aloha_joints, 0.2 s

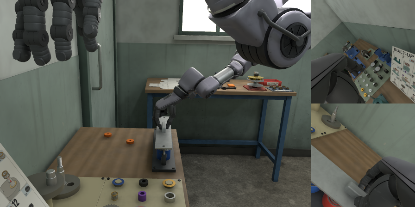R joints -49 21 121 -18 -44 55, 224 -381 104, 2 -2 -100, 90 -43 2, 9, tips 16 35 124, 22 60 125, 5 59 125, -12 43 55, -28 40 51. L joints 59 -7 79 144 110 -146, 679 185 465, 0 1 -100, -65 -76 0, 96, tips 15 12 123, 26 -105 124, 5 -106 125, -16 -106 122, -40 -102 103. Torso joints 603. Base. Camera 731 492 484, -45 -85 -27, -88 47 2
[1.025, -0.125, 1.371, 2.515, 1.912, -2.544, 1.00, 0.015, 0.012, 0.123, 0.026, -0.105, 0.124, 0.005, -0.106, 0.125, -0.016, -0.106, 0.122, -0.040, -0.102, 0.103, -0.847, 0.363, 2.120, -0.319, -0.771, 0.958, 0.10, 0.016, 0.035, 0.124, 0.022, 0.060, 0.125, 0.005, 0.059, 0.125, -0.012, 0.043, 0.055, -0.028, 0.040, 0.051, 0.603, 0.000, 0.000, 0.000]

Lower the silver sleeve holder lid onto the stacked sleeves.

[1.025, -0.126, 1.370, 2.515, 1.912, -2.543, 1.00, 0.015, 0.012, 0.123, 0.026, -0.105, 0.124, 0.005, -0.106, 0.125, -0.016, -0.106, 0.122, -0.040, -0.102, 0.103, -0.846, 0.369, 2.107, -0.313, -0.754, 0.949, 0.00, 0.022, 0.072, 0.105, 0.020, 0.040, 0.116, 0.005, 0.040, 0.115, -0.012, 0.043, 0.055, -0.028, 0.040, 0.051, 0.603, 0.000, 0.000, 0.000]
